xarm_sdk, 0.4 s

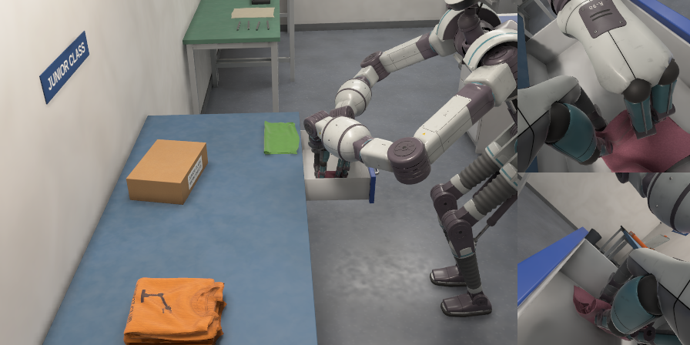R 590 76 714, 18 34 -92, -1 94 34, 0, tips 21 47 153, 29 68 154, 5 63 156. L 667 79 717, 0 32 -95, 0 95 32, 0, tips 21 -46 154, 30 -64 155, 5 -60 154. Base. Camera 835 2038 1892, 4 -86 -51, -100 -2 -4
right.set_servo_cartesian([589.9, 75.8, 713.6, 159.8, 9.8, 177.2])
right.set_gripper_position(0)
right.move_thumb(20.9, 47.3, 153.4)
right.move_index(28.9, 67.5, 153.6)
right.move_middle(5.1, 62.8, 155.5)
left.set_servo_cartesian([667.5, 79.1, 716.7, 161.6, 0.0, -180.0])
left.set_gripper_position(0)
left.move_thumb(20.9, -46.1, 153.5)
left.move_index(29.9, -63.7, 155.2)
left.move_middle(5.3, -59.9, 154.0)
base.move(0.0, 0.0, 0.0)

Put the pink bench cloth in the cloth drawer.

right.set_servo_cartesian([589.6, 62.1, 706.2, 160.4, 9.8, 177.3])
right.move_thumb(24.7, 74.2, 142.8)
right.move_index(28.8, 54.6, 147.4)
right.move_middle(6.2, 52.2, 150.0)
left.set_servo_cartesian([667.7, 64.5, 709.1, 162.3, -0.1, -180.1])
left.set_gripper_position(4)
left.move_thumb(24.5, -73.9, 142.2)
left.move_index(28.1, -43.3, 146.6)
left.move_middle(6.5, -52.0, 149.7)
